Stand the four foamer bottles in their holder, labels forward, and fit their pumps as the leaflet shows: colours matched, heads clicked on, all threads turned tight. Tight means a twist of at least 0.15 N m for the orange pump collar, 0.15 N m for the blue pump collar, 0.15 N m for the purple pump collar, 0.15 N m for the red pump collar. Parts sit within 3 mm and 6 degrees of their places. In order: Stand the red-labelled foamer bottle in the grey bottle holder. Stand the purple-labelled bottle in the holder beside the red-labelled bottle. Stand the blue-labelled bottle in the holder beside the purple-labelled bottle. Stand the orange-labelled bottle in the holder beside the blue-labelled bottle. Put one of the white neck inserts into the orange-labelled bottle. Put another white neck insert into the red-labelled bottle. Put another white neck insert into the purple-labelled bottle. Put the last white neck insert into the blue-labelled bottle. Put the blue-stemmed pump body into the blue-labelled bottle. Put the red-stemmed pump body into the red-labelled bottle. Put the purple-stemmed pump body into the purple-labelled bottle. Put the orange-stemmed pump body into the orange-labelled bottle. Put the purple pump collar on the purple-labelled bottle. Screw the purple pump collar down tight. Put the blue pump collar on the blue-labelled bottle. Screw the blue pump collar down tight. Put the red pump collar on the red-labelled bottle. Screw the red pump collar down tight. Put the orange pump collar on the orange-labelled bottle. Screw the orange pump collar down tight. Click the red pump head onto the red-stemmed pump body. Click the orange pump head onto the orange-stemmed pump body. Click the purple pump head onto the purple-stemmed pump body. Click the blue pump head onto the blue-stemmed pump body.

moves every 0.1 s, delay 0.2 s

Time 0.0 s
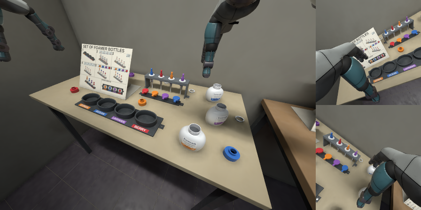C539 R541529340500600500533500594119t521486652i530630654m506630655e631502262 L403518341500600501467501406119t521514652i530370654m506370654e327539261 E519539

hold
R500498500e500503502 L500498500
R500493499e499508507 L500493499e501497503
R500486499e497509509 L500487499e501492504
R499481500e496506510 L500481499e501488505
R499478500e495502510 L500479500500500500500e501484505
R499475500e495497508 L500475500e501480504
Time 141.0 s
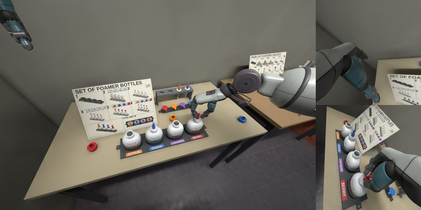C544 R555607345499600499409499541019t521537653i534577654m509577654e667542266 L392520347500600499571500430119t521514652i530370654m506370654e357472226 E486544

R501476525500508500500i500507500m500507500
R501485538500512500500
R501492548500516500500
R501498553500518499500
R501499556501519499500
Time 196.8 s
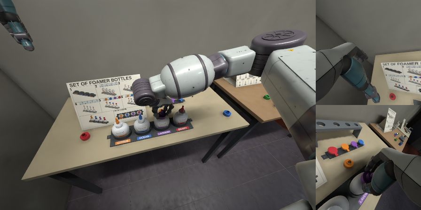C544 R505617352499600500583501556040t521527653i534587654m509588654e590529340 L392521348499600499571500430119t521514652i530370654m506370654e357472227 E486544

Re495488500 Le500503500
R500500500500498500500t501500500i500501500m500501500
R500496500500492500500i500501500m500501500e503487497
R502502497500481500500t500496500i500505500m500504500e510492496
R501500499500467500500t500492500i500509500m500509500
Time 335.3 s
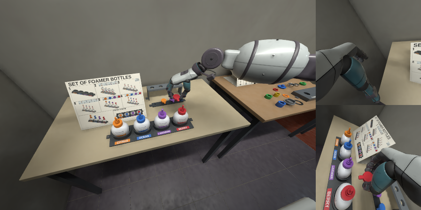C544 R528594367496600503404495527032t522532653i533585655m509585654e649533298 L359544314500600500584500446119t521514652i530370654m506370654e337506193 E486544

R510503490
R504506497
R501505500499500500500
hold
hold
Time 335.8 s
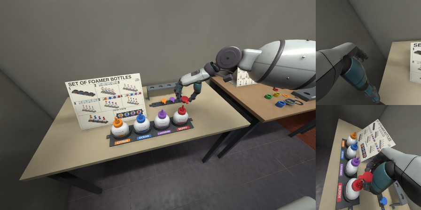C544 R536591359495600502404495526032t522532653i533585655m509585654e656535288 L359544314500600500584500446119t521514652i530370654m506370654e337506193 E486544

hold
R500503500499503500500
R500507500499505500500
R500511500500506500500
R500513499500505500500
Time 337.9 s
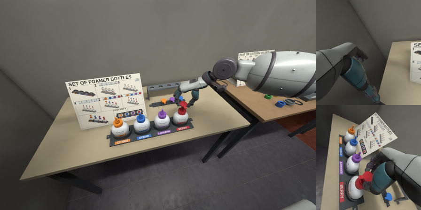C544 R536601359495600502406494534032t522532653i533585655m509585654e657537288 L359544314499600500584500446119t521514652i530370654m506370654e337506194 E486544

R501501500
R501499501500499500500
R501497501500496500500
R500498500500494500500e499495503
R500498500500493500500
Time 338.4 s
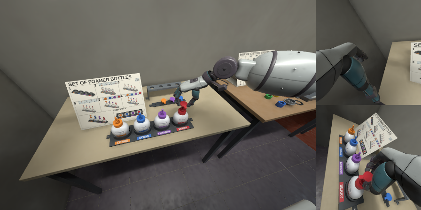C544 R537600359494600502406494533032t522532653i533585655m509585654e657537288 L359544314499600500584500446119t521514652i530370654m506370654e337505193 E486544

hold
R500499500500498500500
hold
hold
hold
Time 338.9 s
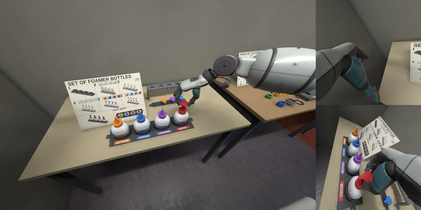C544 R537598359494600502404494526032t522532653i533585655m509585654e656535288 L359543314499600500584500446119t521514652i530370654m506370654e337505193 E486544

hold
R499500499
R499501499
R500502499t502524493i499488497m499488496
Rt501508498i500496499m500496499
Rt500499500i500501500m500501500
hold
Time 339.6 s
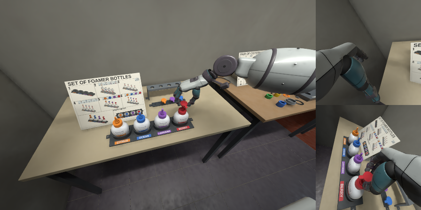C544 R536599358494600502404494526033t522532653i534585655m509585654e656535289 L359543314499600500584500446119t521514652i530370654m506370654e337505193 E486544

Ri499501500m500501500
Rt500500499i500501500m500501500
Rt500498500i500503500m500503500
Rt500493500i500507500m500507500
Rt500493501i500506500m500507500
Rt500495501i500502500m500503500
Rt500499500
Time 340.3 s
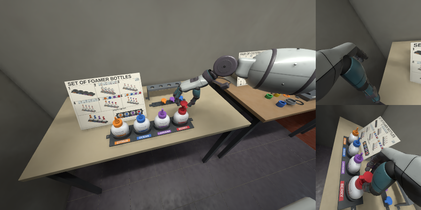C544 R537599358494600501404494526042t521528653i534590655m509590654e656536288 L359543314499600500584500446119t521514652i530370654m506370654e337505193 E486544

hold
Rt500501500
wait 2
R500497502
R500493504
R500491513
R500492523
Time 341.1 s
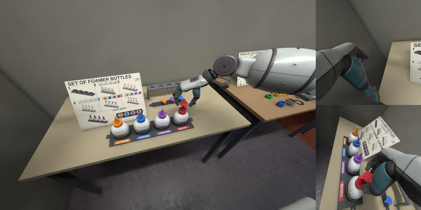C544 R536598359494600502404494526048t521524653i534592655m509593654e656535289 L359543314499600500584500446119t521514652i530370654m506370654e337505193 E486544

R500497537500500499500
R499502548
R497507553500501498500e476497532
R493511552e473495533
R486515546500500498500
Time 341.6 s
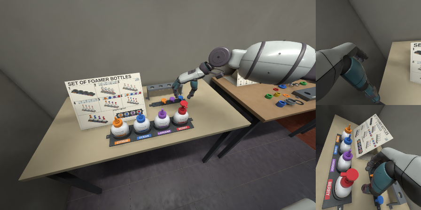C544 R537596375495600501404495526048t521524653i534592655m509593654e651534296 L359543314499600500584500446119t521514652i530370654m506370654e337505193 E486544

R477520539
R468528531
R462530528501501499500e464507533
R461532525e463507531
R463533522502501498500e462509529
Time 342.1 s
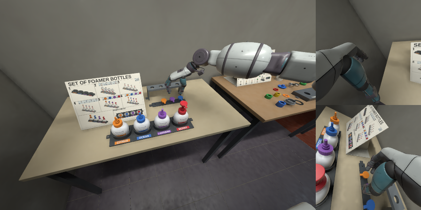C544 R526606396497600500403497526048t521524653i534592655m509593654e635536314 L359544314499600500584500446119t521514652i530370654m506370654e337505193 E486544

R470532517e470510521
R479529512e478512515
R490524506501500500500e488510508
R496515503
R499506501
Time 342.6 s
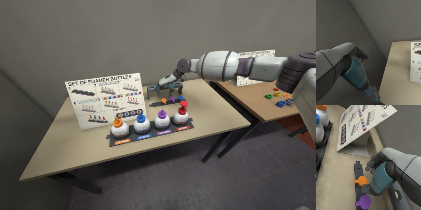C544 R512622405499600500404499527048t521524653i534592655m509593654e619540327 L359544314499600500584500446119t521514652i530370654m506370654e337505193 E486544

hold
hold
hold
hold
R500503500
R500507500
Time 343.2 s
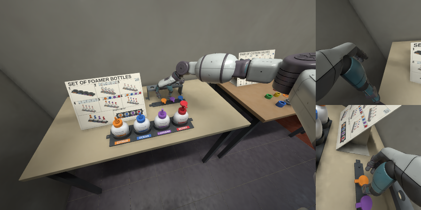C544 R511624406499600501404499527048t521524653i534592655m509593654e617542328 L359544314499600500584500446119t521514652i530370654m506370654e337505193 E486544

R499512499
R499515499
R500516500
R501514501t500501500i500498500m500499500
R500510500t500501500i500499500
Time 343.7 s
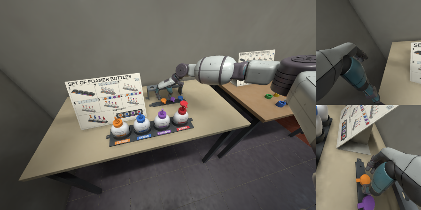C544 R511629406499600501404499527048t521524653i534592655m509593654e616544328 L359544314499600500584500446119t521514652i530370654m506370654e337505193 E486544

R500507500t500508499i500495499m500496499
Rt500501500i500498500m500499500
Ri500499500
Rt501511498i499495499m500495499
Rt502521495i499490498m500490497
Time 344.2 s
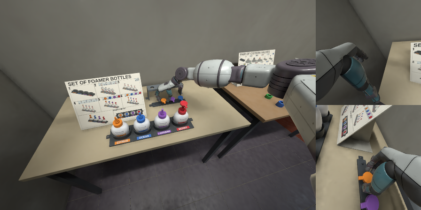C544 R511633406499600501404499527041t522528653i534589654m509590654e616547328 L359544314499600500584500446119t521514652i530370654m506370654e337505193 E486544

Rt503531491i499485497m500485496
Rt503530490i499485496m500488496
Rt503531490i498483496m499487496
Rm499486496
hold
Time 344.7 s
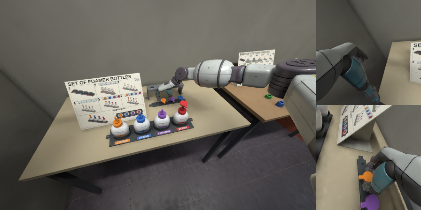C544 R511633406499600501404499527033t522533652i534586654m509585653e616547328 L359544314499600500584500446119t521514652i530370654m506370654e337505193 E486544

hold
hold
R499496500
R499490499e502492499
R498480496e504487498
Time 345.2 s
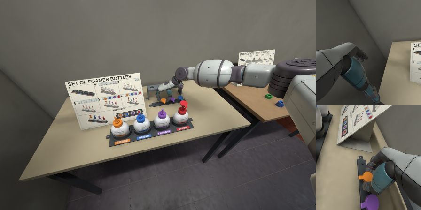C544 R511633406499600501404499527032t522532652i533585654m508584653e616547329 L359544314499600500584500446119t521514652i530370654m506370654e337505193 E486544

R497472490e507484496
R495467480e510481494
R493466471e514479491
R490467462e516479489
R488469456500500501500e516480488
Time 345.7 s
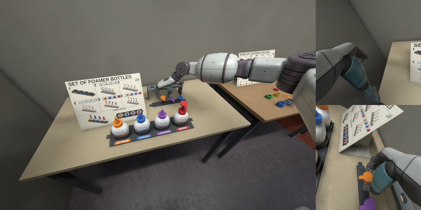C544 R509621401499600501404499527032t522532652i533585654m508585654e619541327 L359544314500600500584500446119t521514652i530370654m506370654e337505193 E486544

R485469454
R483472455
R477475458
R470478461e493482503
R462482465499500501500e484481509
